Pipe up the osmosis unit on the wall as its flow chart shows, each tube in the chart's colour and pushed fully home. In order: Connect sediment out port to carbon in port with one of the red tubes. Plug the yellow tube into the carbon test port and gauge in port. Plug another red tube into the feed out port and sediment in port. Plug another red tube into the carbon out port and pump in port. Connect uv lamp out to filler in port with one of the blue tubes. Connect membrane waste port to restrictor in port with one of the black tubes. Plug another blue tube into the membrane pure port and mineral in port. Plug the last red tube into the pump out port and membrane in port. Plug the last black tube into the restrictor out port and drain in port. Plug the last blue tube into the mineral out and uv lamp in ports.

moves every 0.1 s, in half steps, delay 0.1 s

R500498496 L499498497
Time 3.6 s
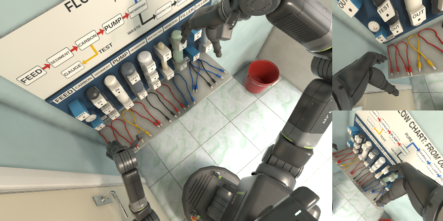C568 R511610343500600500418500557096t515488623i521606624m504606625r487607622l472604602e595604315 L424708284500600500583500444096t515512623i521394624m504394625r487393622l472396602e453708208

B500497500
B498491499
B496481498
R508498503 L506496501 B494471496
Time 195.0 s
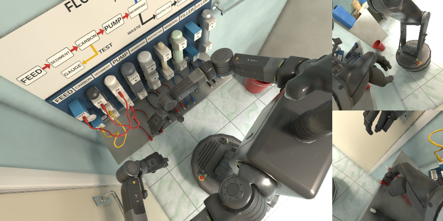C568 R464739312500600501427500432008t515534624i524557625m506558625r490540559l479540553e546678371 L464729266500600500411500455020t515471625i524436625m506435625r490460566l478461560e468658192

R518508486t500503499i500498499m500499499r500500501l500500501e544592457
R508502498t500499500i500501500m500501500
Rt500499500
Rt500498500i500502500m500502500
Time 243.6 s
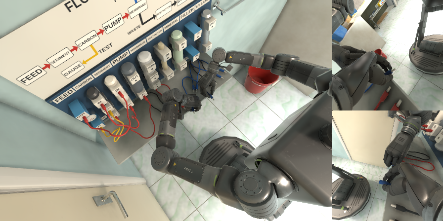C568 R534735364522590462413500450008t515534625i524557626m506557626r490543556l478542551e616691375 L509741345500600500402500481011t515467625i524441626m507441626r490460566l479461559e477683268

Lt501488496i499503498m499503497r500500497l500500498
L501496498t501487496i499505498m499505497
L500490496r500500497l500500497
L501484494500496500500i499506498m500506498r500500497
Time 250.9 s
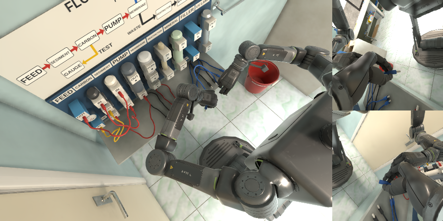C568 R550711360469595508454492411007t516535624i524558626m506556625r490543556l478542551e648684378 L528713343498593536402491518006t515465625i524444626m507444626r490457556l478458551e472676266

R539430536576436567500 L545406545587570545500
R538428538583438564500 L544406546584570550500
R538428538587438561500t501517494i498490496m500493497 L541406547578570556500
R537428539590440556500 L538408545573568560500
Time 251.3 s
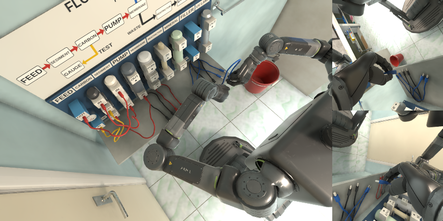C568 R556696368426561528489530405007t516535624i524558626m506556625r490543556l478542551e666674375 L536694354501559581428445542006t515465625i524444626m507444626r490457556l478458551e472670272

R535430538591442550500t501518494m500491496 L531412548567564563500
R532430539592446546500 L523420554558558562500
R527434540588450541500 L507428564548550559500
R516438546582456535500 L491436575541542552500
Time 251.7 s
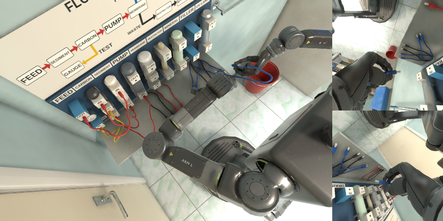C568 R562682376404519521501577436007t516535625i524557626m507556625r490543556l478542551e682657371 L542677365519527594474409532006t515465624i524444626m507444626r490457556l478458551e473660281

R503446556575462528500e521458489 L475448581530532542500
R486452567566468522500e496520500 L461462584520522532500
R473460577553476517500 L452476581512514519500
R461470582539484513500 L449488574506506509500
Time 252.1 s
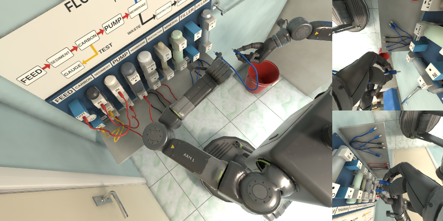C568 R561672387400498502497597475007t516535625i524557626m507556626r490543556l478542551e682656370 L536669381530518594500402519006t515465624i524444626m507444626r490457556l478458551e474653286

R453482579526490507500 L449496567
R446490575 L453498556
R450494565 L465498542
R453496556 L478496524
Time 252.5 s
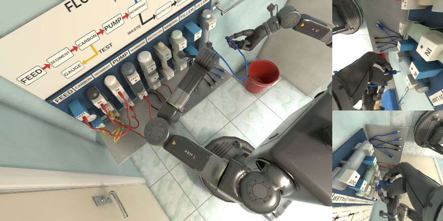C568 R551669402400494497495599486007t516535625i524557626m507556626r490543556l478542551e668669376 L528669393530518594501402518006t515465624i524444626m507444626r490457556l478458551e476652289

R465496542 L489498510
R477496526
R490498513
R495498504
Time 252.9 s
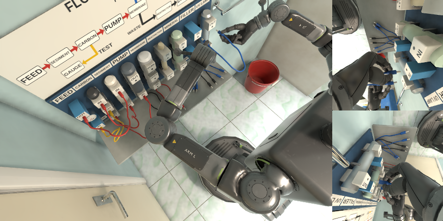C568 R546669409400495497495599486007t516535625i524557626m507556626r490543556l478542551e660672379 L526669394530517594501402518006t515465624i524444626m507444626r490457556l478458551e476652289

hold
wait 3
R500496496
L499496494
R500496496
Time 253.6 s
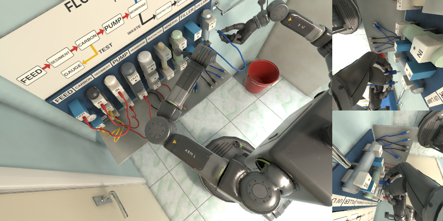C568 R546669409400495497495599486007t516535625i524557626m507556626r490543556l478542551e660672379 L526669394530517594501402518006t515465624i524444626m507444626r490457556l478458551e476652289

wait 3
L499498497
hold
Rt502521492i498489496m499489495 L498498499t503478492i497511496m499511495
R497498498500502500500t502522492i498488496 L497498501501498498500
R493498503t502522491 L496498502501496498500t503477491
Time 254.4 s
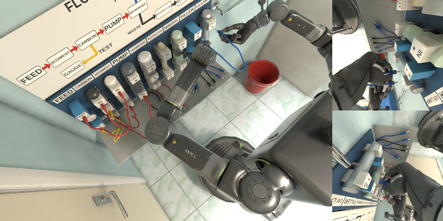C568 R546669409400495497495599486006t516535624i524557626m507556626r490543556l478542551e660672379 L526669394530517594501402518006t515465624i524443626m507444626r490457556l478458551e476652289

R490496505499504502500m499488494 L494500506500492496500i498512495
R489496510497504501500 L491500511500492496500
R488496511i496488495 L487498513m498512494
R487496513 L487496513
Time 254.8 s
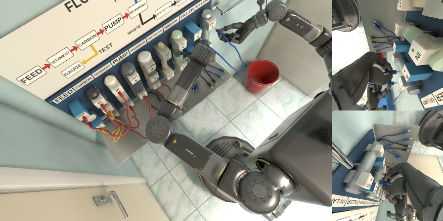C568 R544669411400494500494599485006t516536624i525557626m508556626r490543556l478542551e658673380 L524669397526517595497402518006t515465624i524444626m507444626r490457556l478458551e477653290

R487498513 L487496513
R488498511 L489498510t502480493i497511496m500510495
R493498507 L491498506t502484495i498509497m500508496
R495496504 L495496504
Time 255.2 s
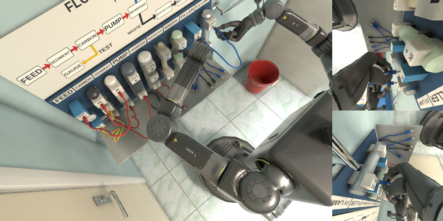C568 R542669414400494500494599485006t516535624i524557626m508556626r490543556l478542551e655673381 L522669399526516595497402518005t515465624i524444626m506444626r490457556l478458551e478653291

Lt502483494m500509496
Lt502480493i497511496m500510495
Lt502478492m500511495
Lt503477491i497512495m499512494
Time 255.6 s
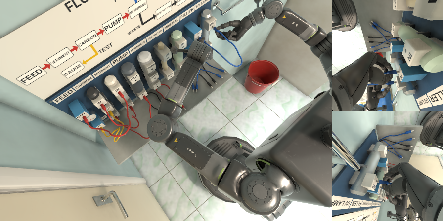C568 R542669414400494500495599485006t516536624i524558626m508556626r490543556l478542551e654673382 L522669400526516595497402518006t515464624i524443626m506444626r490457556l478458551e478652291

hold
L498498499
hold
Rt502524491i497487495m498487493 Lt503476490i497513495m501513493
R497496501t503525490i497486495m498486493 L496498502t503474490i496514495
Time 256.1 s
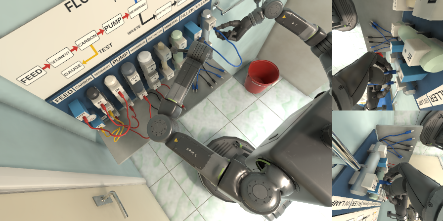C568 R542669414400494500495599485006t516536624i524558626m508556626r490543556l478542551e654673382 L522669400526516595497402518005t515464624i525444626m505444626r490457556l478458551e478652291

R495496504 L494498506t503474489m500514493
R490496508t503526489i498486494 L491496511
R487496513 L487496513
R486496515 L485496517
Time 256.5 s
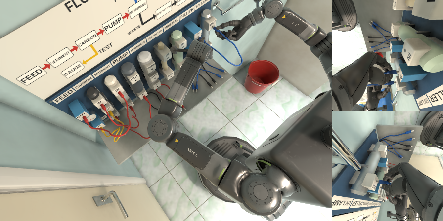C568 R541669415400495500495599484006t516535624i525557626m508556626r490543556l478542551e653673382 L522669400527517595497402518005t515464624i523443626m507444626r490457556l478458551e478652292

R485496517502502501500 L485498517
L487498513
R491496511 L489498510
hold
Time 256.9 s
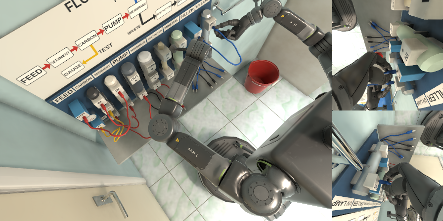C568 R541669415400495500495599485006t516535624i525557625m508556626r490543556l478542551e652674382 L521669401527517595498402518005t515464624i523443626m507444626r490457556l478458551e479652292

hold
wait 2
R494496506 L493498507
R496496502t502524490i497487495m497487493 L495498504t504468485i497519492m498517491
R499496497t501508498i499496499m499496498 L498498499t503477490i498513494m498511493r500501502l500501501
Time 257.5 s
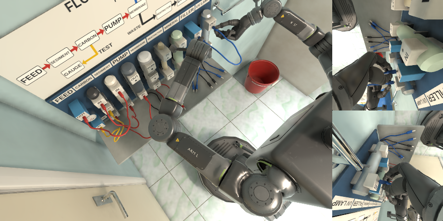C568 R541669415400494500495599485006t516535624i525557625m508556626r490543556l478542551e652674382 L521669401526517595497402518005t515464624i523443626m507444626r490457556l478458551e479652292

R501496494499502502500t500499500i500501500m501500500 L500498496500496500500t501494497i499501498m499500497r500502506l501502505
R502496489491510499500t500498500i500501500m501501500 L503496495496488502500t500506500i500493499m500493499r500502508
R502494485480520497500t500498500i500502500m501502500 L510496492490476505500t500508501i500493500m501492500r500501507l500501504
R504494479468536494500t500498500i500502500m500502500 L516494489484460511500t500509501i500494500m501493500
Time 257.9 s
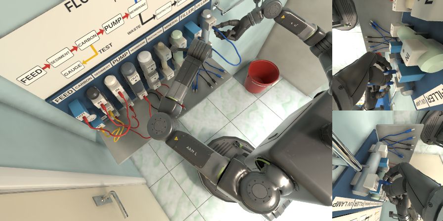C568 R541669415400495504494598482010t516533625i525559626m508557626r490543556l478542551e653673382 L521669401522518596497402519012t515466624i524439625m506439625r490460563l479460555e479652292

R506494475458548492500t500495499i499505499m500507499r500499501l500499501 L522492488479444515500t500505500i500497500m500497500r500500502l500500502
R507492474452556494500t499496500i499505500m499507500r500499502l501498503 L525494487479434518500t500501500
R504492474451556495500t499505500i499495500m498495500r500498510l501498508 L524494489481432519500t500495500i500503500m500502500r500500501l501500503e577448569
R502492478459548498500t499505500i499495500m499495500r500498509 L518496490488442516500t500494500i500505500m500504500e572446559
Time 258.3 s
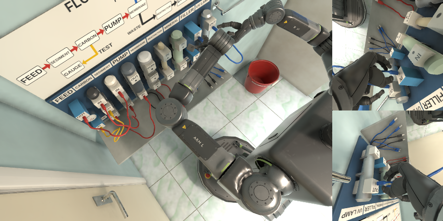C568 R542668412408506539487589456018t516530624i524563626m507563626r490541560l479539554e656671382 L524669399479532592497405532021t515471624i524435625m506435625r490460566l479461558e490642305

R499494483469534500500t499506500i499493499m499493499 L514496492493458512500t500494500m500504500e556450542
R497496489483520501500t500505500i500494500m500493499l500500502 L506500494496476507500t500495500i500505500m500504500l500500501e536460522
R498494492493508500500i500495500 Lt500496500i500505500m500504500e518468509
R497498493t500505500i500495500m500496499 Lt500496500i500505500m500504500
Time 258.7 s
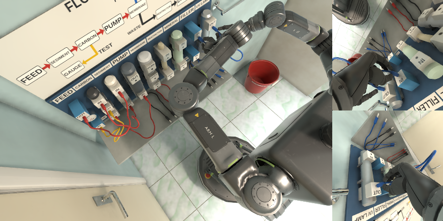C568 R543668411416513552479582446003t515537625i524555626m507557627r490540566l479539559e654672383 L525668398460533585496406535008t515464624i524442625m506440625r490460566l479461559e497633310

Rt500505500i500494500m500499499 L499498497t500495500i500505500m500505500e507486504
Rt500501500i500495500 Lt500500499i500505500m500505500
R497496498i500495499 Lt500501500i500505500m500505500
R494500501t500510497i498496499m499492497r500501499l500500499 L494502501i500506500m500506500
